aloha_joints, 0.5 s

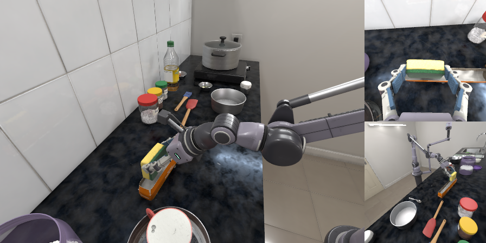R joints -41 8 126 -3 43 5, 419 354 119, 58 45 -68, 62 -79 0, 85. Camera 78 441 501, 72 -36 -60, -44 -90 0
[-0.720, 0.133, 2.197, -0.061, 0.750, 0.084, 0.80]

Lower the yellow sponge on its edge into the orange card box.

[-0.723, 0.226, 2.337, -0.084, 0.756, 0.099, 0.80]
